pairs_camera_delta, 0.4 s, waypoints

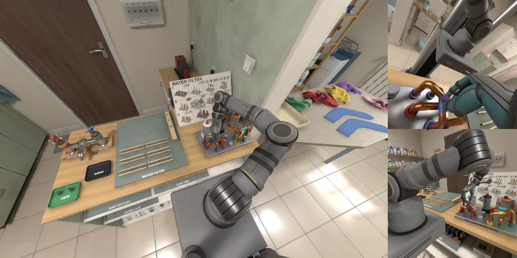R 119 48 717, 0 65 76, -30 72 -62, 8, tips 12 27 104, 18 47 105, 1 48 104. Base. Head -19 51. Camera 1546, 0 -63 -78

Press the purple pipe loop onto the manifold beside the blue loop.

position x=+0 y=-12 z=-14 rotation rx=-0.2 ry=+0.1 rz=+0.1 grip=+6 thumb thumb_x=+0 thumb_y=-3 thumb_z=+0 index index_x=+0 index_y=+3 index_z=+0 middle middle_x=-1 middle_y=+3 middle_z=+0 | base forward=+0 left=+0 turn_left=+0.0
